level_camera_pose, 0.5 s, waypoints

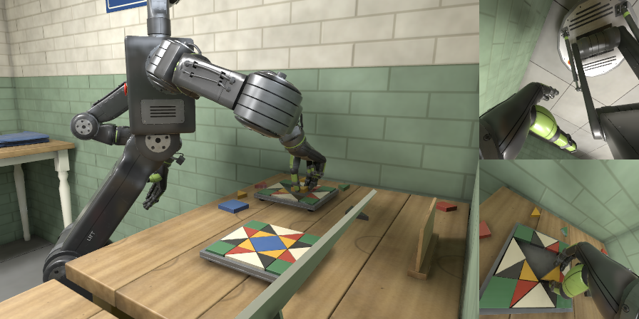R 180 268 910, 1 100 0, 80 0 60, 26, tips 16 24 124, 24 67 125, 6 64 125, -10 41 61, -21 40 55. L -354 380 1165, -77 46 -43, -29 -87 -41, 96, tips 15 12 123, 21 -106 124, 4 -106 125, -13 -107 122, -28 -104 102. Base. Camera 1135, 0 21 98, 100 0 0
R545567478501600500580500560026t500500500i500500500m500500500r500500500l500500500 L412595541423546457471413459096t500500500i500500500m500500500r500500500l500500500 B500500500

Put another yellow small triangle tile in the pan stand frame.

R545568477500600500580500560011t500505499i500497500m500498499
